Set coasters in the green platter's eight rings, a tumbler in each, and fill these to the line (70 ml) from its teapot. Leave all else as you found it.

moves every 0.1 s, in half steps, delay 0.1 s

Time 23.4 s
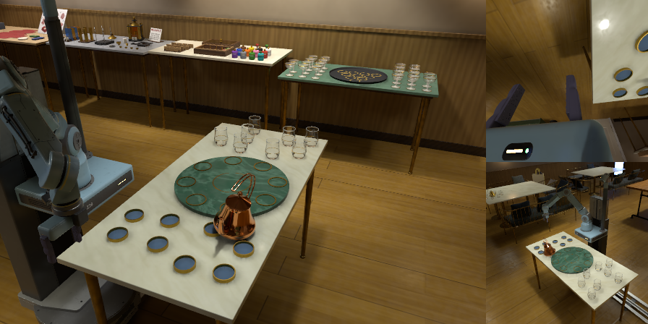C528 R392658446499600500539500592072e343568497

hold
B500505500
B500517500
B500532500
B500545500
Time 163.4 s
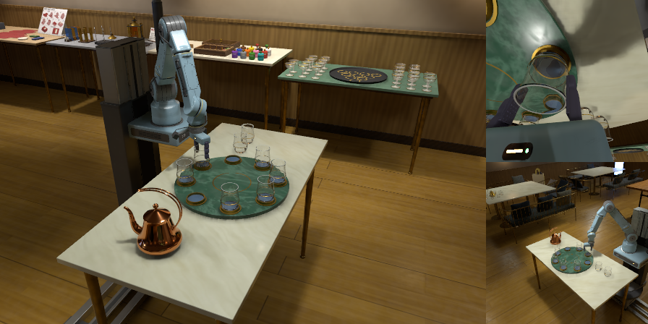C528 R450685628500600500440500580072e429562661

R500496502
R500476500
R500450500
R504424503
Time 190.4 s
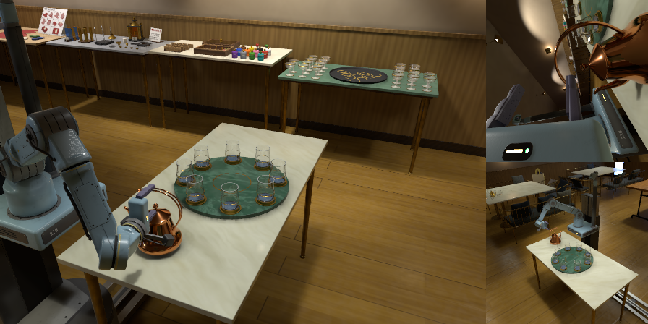C528 R435657481527507596491599495072e385590468

R506498515513504523500e507502507
R506498513510502519500e505500507
R505498511510502517500e505500505
R503498510510502515500
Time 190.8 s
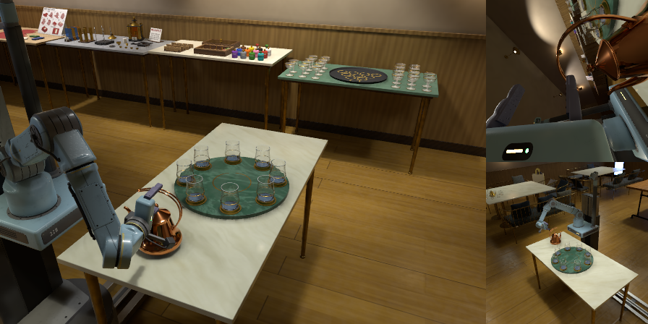C528 R436657484529503596476597504072e386591469

R503500506507502511500
R503500506505502507500
R500500504503500506500
R500498502
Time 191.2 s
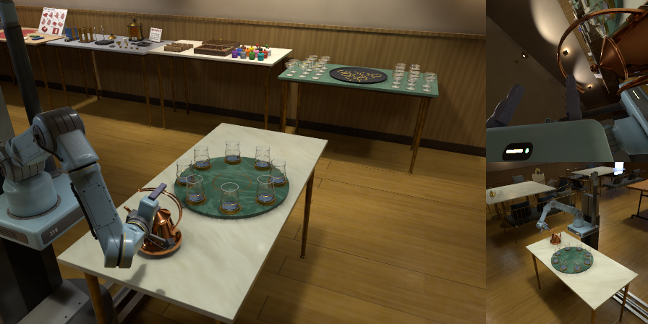C528 R437657485530500595468594510072e387591470

hold
hold
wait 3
R500502502
hold
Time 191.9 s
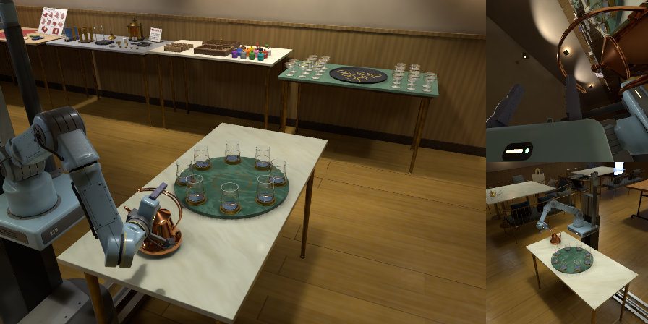C528 R437657486530500596467594510072e387591470

hold
hold
R506498519502500500466
R515498538502500500460
R521496554
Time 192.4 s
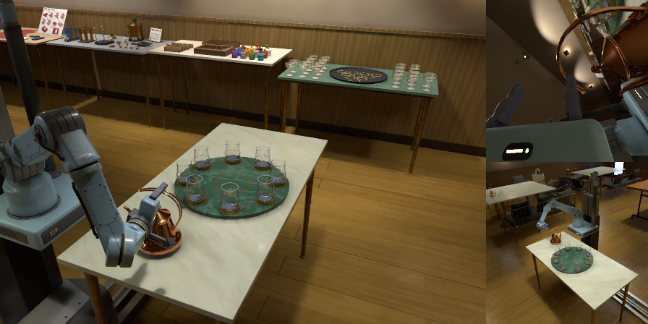C528 R438657489529500596467594511069e389590472

R519496558
R516492548
R514488529
R507490511
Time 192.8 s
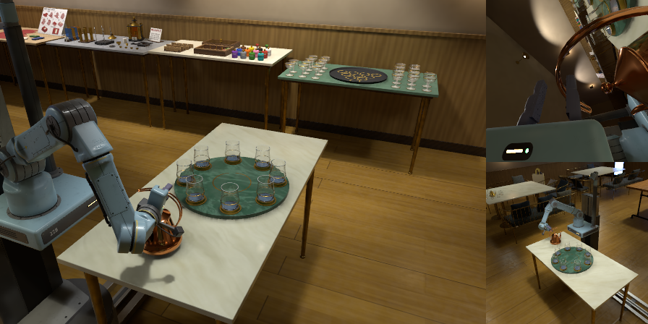C528 R441656499529499596467594511032e392588478

R502496504
hold
R500500500500500500468
hold
